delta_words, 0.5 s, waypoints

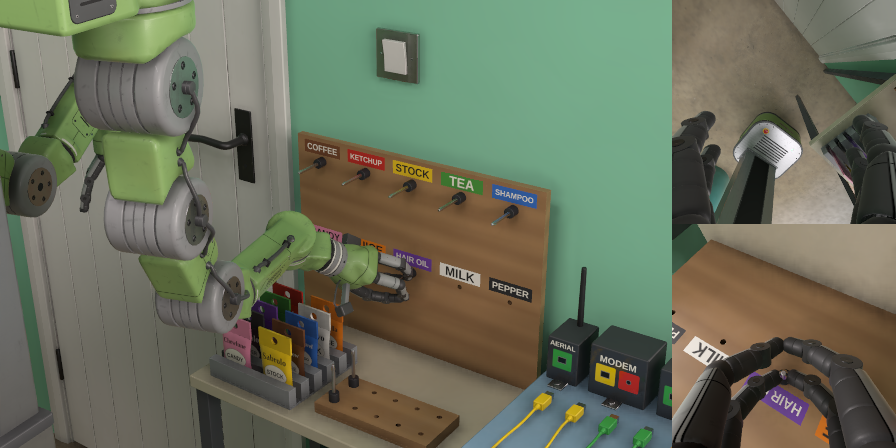R 87 863 1661, 73 56 40, -68 50 53, 0, tips 18 -6 146, 18 7 146, -18 9 146, -18 -9 147. L -398 745 1802, 0 100 0, 99 0 11, 126, tips 18 74 147, 18 -74 147, -18 -74 147, -18 74 147. Base. Camera 1011, -1 41 91, 100 3 0

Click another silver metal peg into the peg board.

R left 47 down 1 near 60 tipnear 10 ccw 10 tipright 5 open 14t500491501i500509501m500507500r500493500 L left 1 near 1 tipaway 0 B499500500
